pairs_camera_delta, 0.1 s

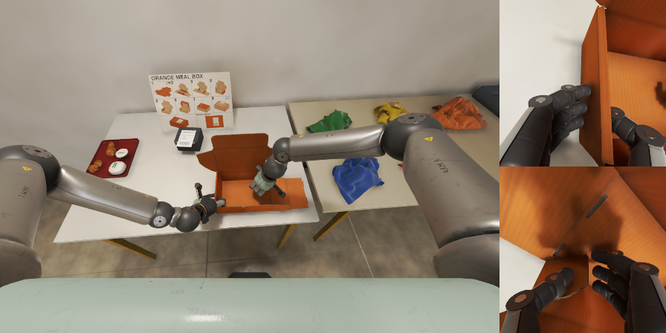R 51 84 824, -13 35 93, -69 64 -34, 22, tips 0 -20 144, 23 20 146, 0 20 146, -23 19 146. L -150 146 799, 17 -6 98, 97 -13 -18, 9, tips 0 25 143, 23 1 144, 0 -1 144, -23 -4 144. Base. Head 0 54. Camera 777, 0 -58 -81

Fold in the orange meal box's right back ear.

R: position x=+21 y=-10 z=-25 rotation rx=-4.1 ry=-1.5 rz=+0.5 grip=-3 thumb thumb_x=+0 thumb_y=+2 thumb_z=+0 index index_x=+0 index_y=-1 index_z=+0 middle middle_x=+0 middle_y=-1 middle_z=+0 ring ring_x=+0 ring_y=-1 ring_z=+0 | L: position x=+0 y=+4 z=+3 rotation rx=-0.4 ry=+0.1 rz=+0.3 grip=-9 thumb thumb_x=+0 thumb_y=-26 thumb_z=-11 index index_x=+0 index_y=+8 index_z=-4 middle middle_x=+0 middle_y=+9 middle_z=-4 ring ring_x=+0 ring_y=+6 ring_z=-2 | base forward=+0 left=+0 turn_left=+0.0
